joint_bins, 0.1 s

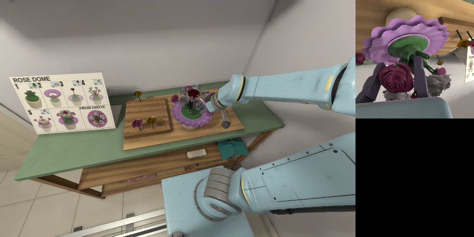R joints -53 -21 -59 139 1 37 -54, 363 -25 958, 38 36 -85, -50 86 13, 51. Torso joints 387. Camera 15 168 1370, 62 -13 -77, -21 -98 0

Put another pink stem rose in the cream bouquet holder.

128 128 128 128 128 128 128 234 128
